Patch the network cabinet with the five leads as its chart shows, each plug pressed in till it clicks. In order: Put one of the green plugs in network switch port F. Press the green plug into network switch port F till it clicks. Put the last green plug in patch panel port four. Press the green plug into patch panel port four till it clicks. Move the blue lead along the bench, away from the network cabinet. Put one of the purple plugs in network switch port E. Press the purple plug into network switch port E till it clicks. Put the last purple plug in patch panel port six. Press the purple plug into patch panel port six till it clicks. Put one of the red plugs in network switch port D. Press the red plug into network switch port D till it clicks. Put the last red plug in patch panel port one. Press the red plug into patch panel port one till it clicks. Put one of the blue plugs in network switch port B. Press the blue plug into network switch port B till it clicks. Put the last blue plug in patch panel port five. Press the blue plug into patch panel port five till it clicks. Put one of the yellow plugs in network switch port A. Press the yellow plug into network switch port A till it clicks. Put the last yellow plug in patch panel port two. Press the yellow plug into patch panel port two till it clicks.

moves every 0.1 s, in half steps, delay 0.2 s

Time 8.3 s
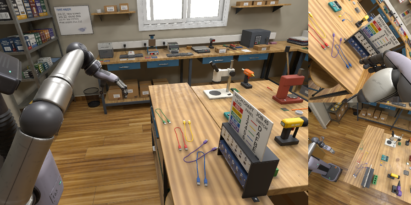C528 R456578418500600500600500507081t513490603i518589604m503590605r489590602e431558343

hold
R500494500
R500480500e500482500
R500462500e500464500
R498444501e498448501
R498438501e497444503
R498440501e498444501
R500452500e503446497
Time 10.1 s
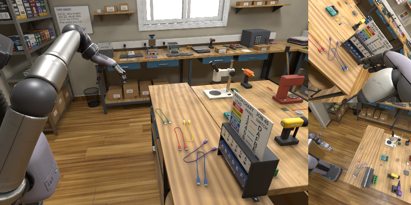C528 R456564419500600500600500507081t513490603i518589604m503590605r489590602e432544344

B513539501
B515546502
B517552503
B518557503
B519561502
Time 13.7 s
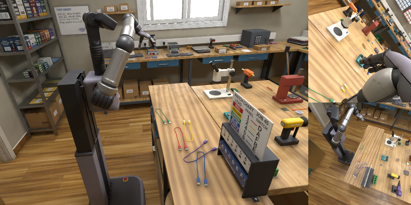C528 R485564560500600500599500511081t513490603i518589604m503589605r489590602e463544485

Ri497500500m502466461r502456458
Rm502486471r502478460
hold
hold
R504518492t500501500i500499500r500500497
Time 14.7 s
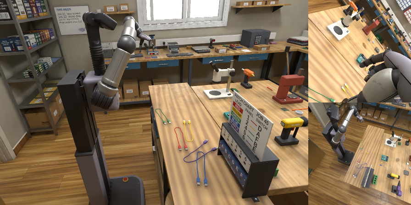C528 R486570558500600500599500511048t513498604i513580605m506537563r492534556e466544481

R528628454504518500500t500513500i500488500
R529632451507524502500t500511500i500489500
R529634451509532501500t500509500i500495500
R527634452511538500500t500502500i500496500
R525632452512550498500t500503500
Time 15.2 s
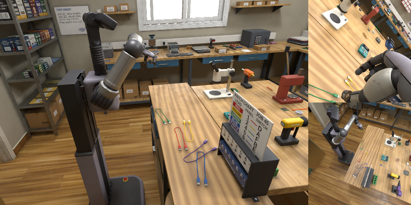C528 R491594549500600502600500500020t513516605i513561605m506537563r492534556e475547472

R525626452514562497500t500508498i500491498m500500499r500500499
R523614458515570494500t500502500i500499500r499500500
R520602463516574492500t501509498i501491498r500500499
R516586468517576489500t500498501i500503501r500500501
R514574474517578487500i499503501m500500501
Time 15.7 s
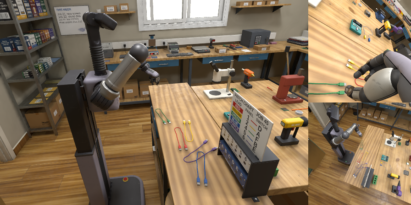C528 R497622539504599511593500464008t513524604i513553604m506537562r491534555e480552473

R511564477515578484500
R509560479515578482500
R508556482512576481500
R507552485511576479500e511548547
R508548486508576480500e516556543
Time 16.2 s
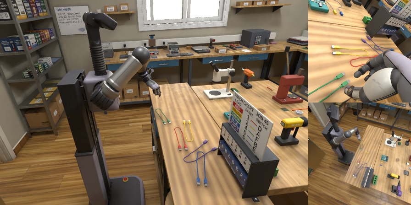C528 R501638534521596516560500420011t513523605i513556606m506537563r491534556e482557483

R506546487507576478500e527572537
R507544489503576480500e531582531
R507544489501576478500e529586528
R509544490499576481500e526588524
R509544490498576482500e520586520
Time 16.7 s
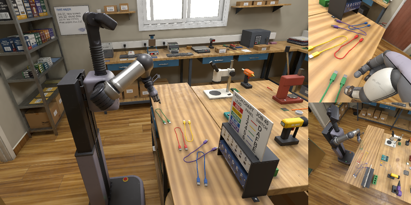C528 R503648530542591503508500400011t513523605i512556606m506537563r491534556e485570491

R509544490494576485500e515586518
R509544490493576488500e510584515
R509544490494576489500e507582512
R511544490495576491500e506582504
R510544488495574493500
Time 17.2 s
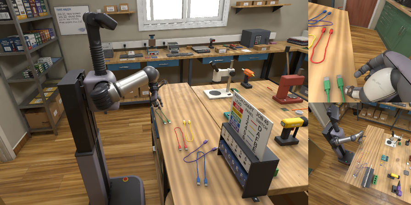C528 R505658527547585475453500411011t513523605i512556606m506537563r491534556e490588496

R512544487497570497500
R512542487497562499500
R510542488499552498500
R508540488499540498500
R507538489499530498500
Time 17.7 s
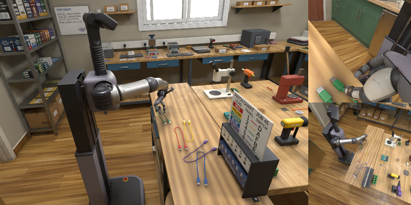C528 R507667524530582451415500447011t513523605i512556606m506537563r491534556e490604497

R504526492500518500500
R500514496
hold
hold
hold
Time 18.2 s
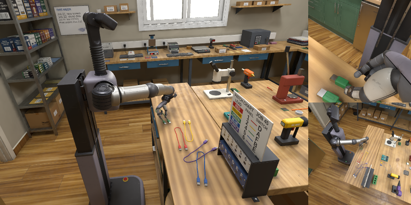C528 R508674522519582445406500467011t513523605i512556606m506537563r491534556e489611497

hold
hold
hold
R498496501
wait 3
R500506487
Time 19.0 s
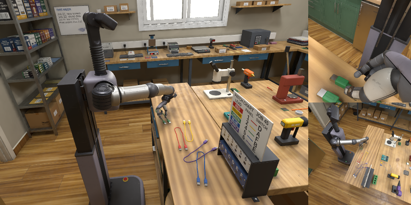C528 R508674522519582446406500467011t513523605i512556606m506537563r491534556e489611497

R502514476
R502522470
R502524476
R499524485
R500520494
R499514498
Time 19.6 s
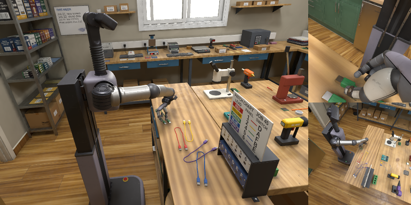C528 R509677518519582446406500467011t513523605i512556606m506537563r491534556e492611493

hold
hold
Rt499499500
hold
hold
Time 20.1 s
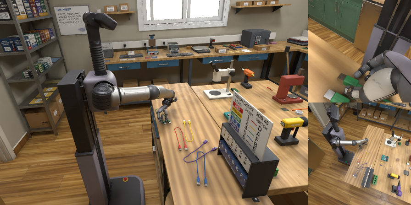C528 R509679517519582445406500467011t513522605i513556606m506537563r491534556e491613493

Rt499506500i500494500
hold
Ri500493500
Rt499506499i501492499
Rt499506499i501492499
Rt500505498i501492497m500500499r500500499
Rt501513496i503486495m500500497r500500498
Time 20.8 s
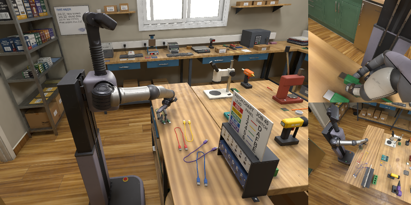C528 R509679517519582445406500467004t513527605i513551606m506537563r491534556e491613493

Rt502520492i504480491r500500497
Rt502521492i504480491m500500497
Rm500500497r500500498
Rt501520492r500500498
Rm500500497r500500498
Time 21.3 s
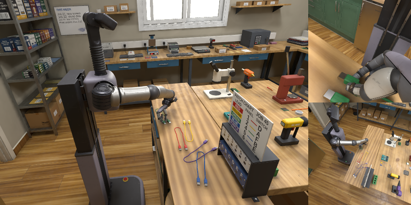C528 R509679517519582446406500467002t514528604i513549606m506537559r491534553e491613493

hold
Rm500500497r500500498
R499500498
R500486496500492500500
R505470490500484500500m500500498r500501498
R507460478502470499500t501517494i503483493
R509460467502458499500t501511496i502489496m500501498r500501498
R512468451500448500500t501510497i502490497
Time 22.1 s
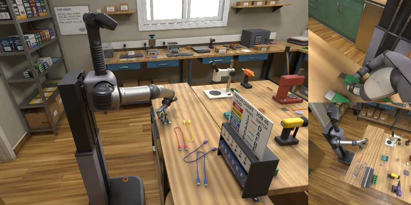C528 R509678517521582446407500463002t513529604i513549606m506537554r491534549e492611492

R513474442500442500500r500501499
R516478432498440501500
R516482428500438500500t501510497r500501499
R517486419500438500500
R519488412501438502500
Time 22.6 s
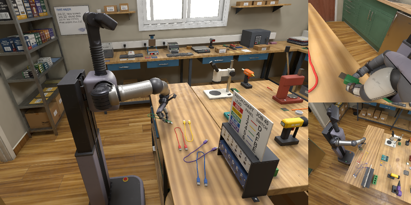C528 R513671507539582458426500433003t513528604i514550606m506538552r491536547e498598483

R521488401499438503500t501511497i501489496
R523488394499440503500t501510497
R522490387498444501500t502511497e500446397
R521490384500450500500t502510497i502490497e493450394
R521490384500456500500
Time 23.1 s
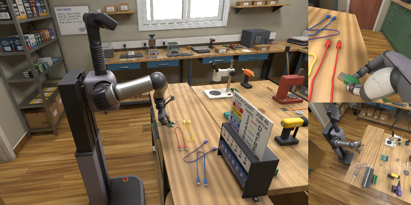C528 R518669489553582479464500407003t513528605i513550606m506538552r491536546e500585467

R523490383501462502500
R523492383499468503500t500510497
R523492385499472503500
R523492385498476501500
R526492386500478500500
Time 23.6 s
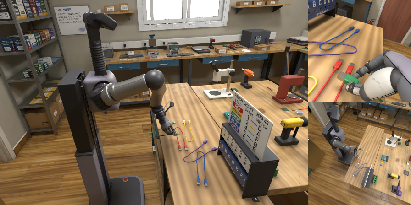C528 R523667464556583498495500400004t514528605i514550606m506538552r491536546e497574445

R526492386500482500500
R529492387500484500500
R531492386498486501500
R533492388498488501500
R536492389498490501500
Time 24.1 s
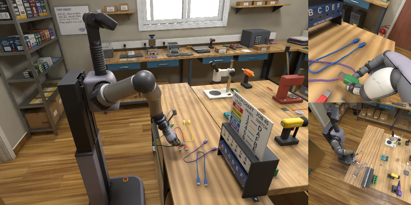C528 R528666440555583507511501401004t513528605i514550606m506538552r491536546e486568425

R541490391
R545490392498496501500
R550490394t502510497
R556492398
R562492402500500500500
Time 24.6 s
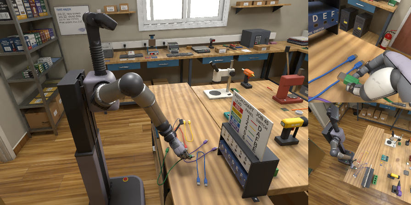C528 R536665416554583510518500402003t513528605i514550606m506538552r491536546e475566413

R569492409500502500500
R577490414500504500500e524522506
R582492423500506500500t501512496i501488496
R588492431500508500500t502514495i502486495
R586496445498508501500t502516495i503484494
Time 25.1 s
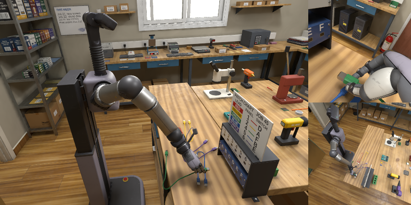C528 R549663395554584510518500402004t514528605i514550606m506538552r491536546e476568411

R584496461498508501500t502518494i503482493
R573498477t502519492i503480491
R558500489499504498500t502520492i503479491
R535500496t501517494i503482493
Rt500515495i503484494
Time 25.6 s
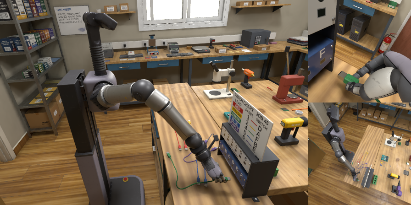C528 R567663383553584507513500401002t515529604i513550606m506538552r491536546e487576420

Rt500509497i502490496
R499498503
Ri502490497
R499498503t500510497
hold
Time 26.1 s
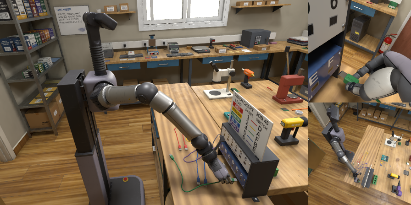C528 R572663382554584506512500401003t515528605i513550606m506538552r491536546e490580422

hold
R504496500496496500500
R511496500491490499500
R516498503487486500500
R516498503487486500500
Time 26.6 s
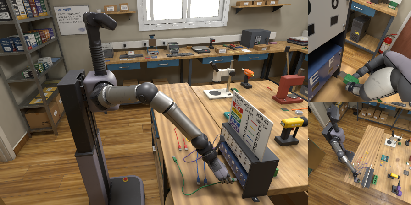C528 R572663382554584506512499401003t514528604i514550606m506538552r491536546e490580422

R514498503491490499500
R511496502
R512496504
R512496504
R511498507
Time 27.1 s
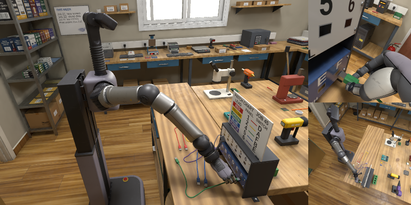C528 R576663382554584505520492402003t514528604i514550606m506538552r491536546e492582423

R511498507
R514498508t501510497i501488496
R514498510t502512496i502486495
Rt503514496i503484494
R509498507t503516495i503482493
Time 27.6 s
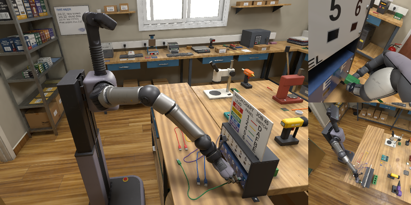C528 R578663382554584504520492402003t513529604i513550606m506538552r491536546e493584424

Rt503517494i503480492
Rt504519492i504478490
hold
hold
Rt504519493
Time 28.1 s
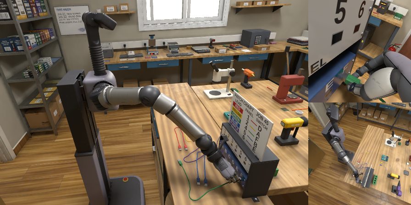C528 R578663383554584504520492402002t513530604i515550606m506538552r491536546e493585425

hold
R504500505t503511497i502488496
R498498501t500501500i500499500
R496498500t500499500i500501500
Rt500498500i500502500
R493500498500502500500t501497499i500503499
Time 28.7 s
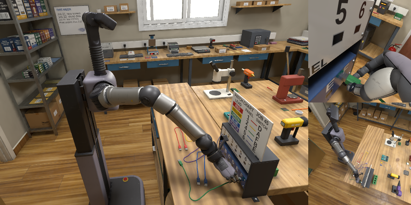C528 R578663383554584504520492402003t512529604i513551606m506538552r491536546e493584425

R489500498504504499500t501494499i500506499m500500502r500499502
R484500497508508497500t501494500m500500503r500499504
R482498498509510497500t500497501i500503500m500499507r500499505
R480498499509510497500r500499505
R480500499509510497500i500499500m499499506r500499504
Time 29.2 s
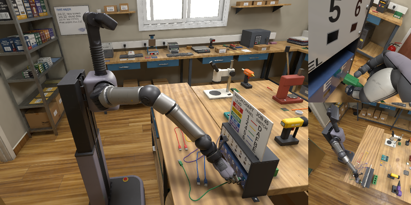C528 R577663382555584505518494402012t513523604i513557605m506538554r491535548e492583424

R482500498508508497500m499500502r500499504
R487500500506506498500m500500502
Rm500500502
hold
hold
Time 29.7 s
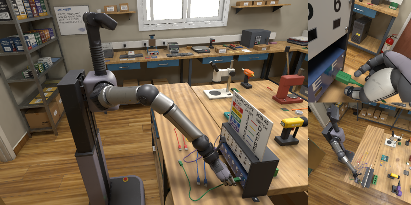C528 R574663382557582507512500401012t512522605i513557605m505537561r492534555e491582422

hold
hold
hold
R496496501
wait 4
R499498503t500506500i500495500
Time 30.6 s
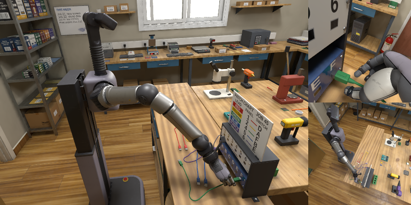C528 R574663382557582507511500401012t512522605i513557605m505537562r492534555e490581422

hold
Rt500506500i500495500
Rt500506500i500494500
Rt500505500i500495500
Rt500505500i501494500
Rt500506500i501494500
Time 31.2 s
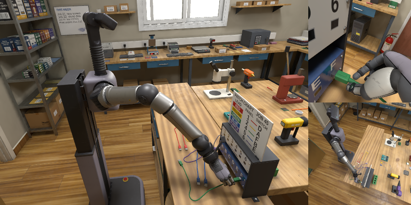C528 R574663382557582507511500401001t513530605i513550606m505537563r492534555e490581422

Rt500504499i500496499
Rt501513496i502488496m500500498r500500499
Rt502521492i504479492m500500497r500500497
R501500502t502523491i504479491
R504500505m500500497
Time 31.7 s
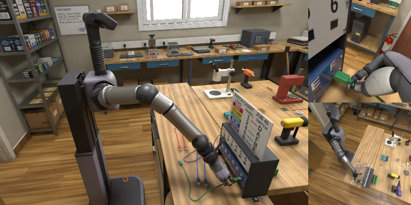C528 R574663382557582507511500401000t512531606i514546606m505537562r492534555e490581422

R509500507m500500497r500500498
R512500510r500500498
R515500512m500500497r500500498
R517500513
R520500514m500500498r500500498
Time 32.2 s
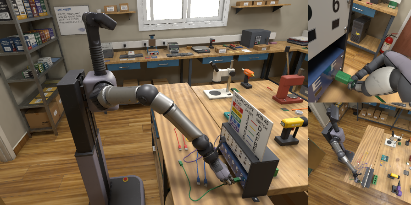C528 R574663382557582506511500401000t511533605i513546606m505537557r492534551e491582422

R522500513m500500498
R523502515
R527502516m500501498r500501498
R527502516
hold
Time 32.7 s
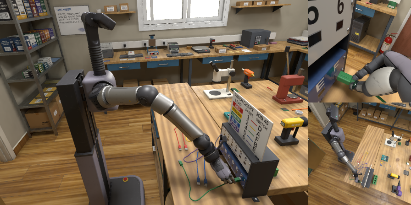C528 R575663382557582506510500401000t508534605i513547607m505537554r492534549e492583423

hold
R525504516r500501499
hold
hold
R526502518
hold
R527500520
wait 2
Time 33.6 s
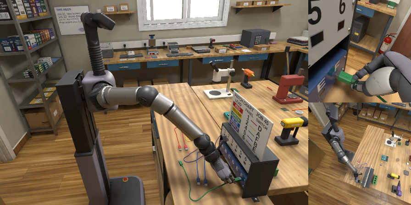C528 R575663382556582505509500400000t508535604i513548607m505538553r492536547e492584423

R528502519
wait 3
R527500522
hold
R528500524
R528500524
hold
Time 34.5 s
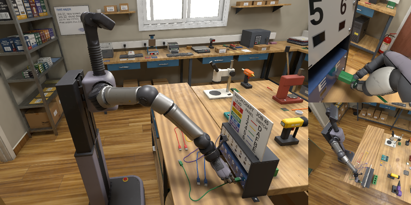C528 R575663383556582505509500400000t508536604i513549607m505538553r492536547e492584423

hold
hold
hold
R527500522
R528500524
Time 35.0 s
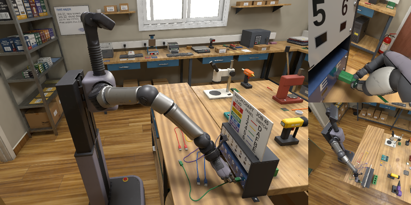C528 R575663383556582505509500400000t508537604i513550607m505538553r492536547e492583424

R528500524
R525500523
hold
hold
R510500511t505515494i504478491r500500501
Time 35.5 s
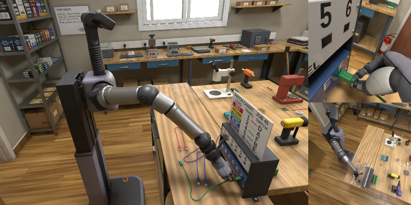C528 R576663384556582505509500400000t509536604i513550607m505538553r492536547e493583424

R498498501t505504498i502489496m500499504r500499504
R497498499t504490500i500502498m500497505r500499506
R497498499t503486500i500506498m500499505r500499506
R498498501t503486500i500508498r500500505
R497500497t501491500i500507499m500500502r500499503
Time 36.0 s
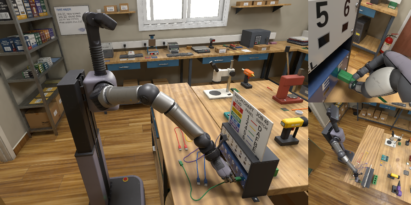C528 R576663384557582506511500401000t512532604i513551606m505536557r492535551e492582423

R498502494t500497500m500500502
R495502493i500500501
R492486495m500500502
R484468497m500500502
R474448499
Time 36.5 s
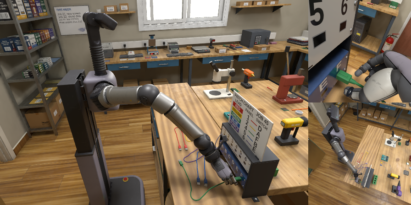C528 R576663383557582507511500401013t513521604i513558605m505536560r492534555e491582423

R465440498m500501501
R471452498
hold
hold
R499498503
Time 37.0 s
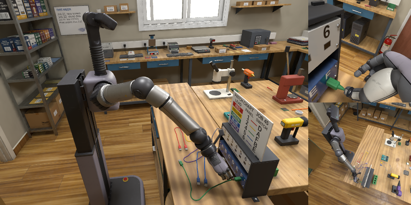C528 R571654382557582507511500401013t513522604i513557606m505537562r492534555e486573420

hold
hold
B500496500
B500485500
B499469500
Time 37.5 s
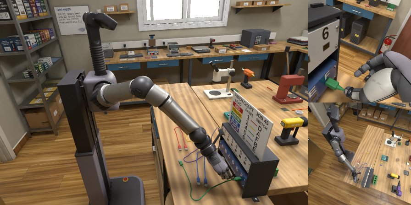C528 R570654382557582507511500401013t513522604i513557606m505537562r492534555e486572420

B499454500
B498444500
B498441500
B498444501
B499453501
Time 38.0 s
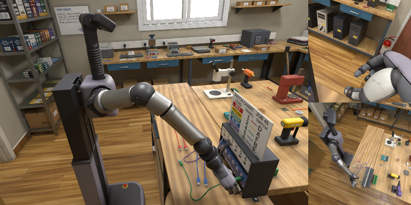C528 R572654362557582507511500401013t513522604i513557606m505537562r492534555e487572404

B499467500
B500484500
hold
hold
hold
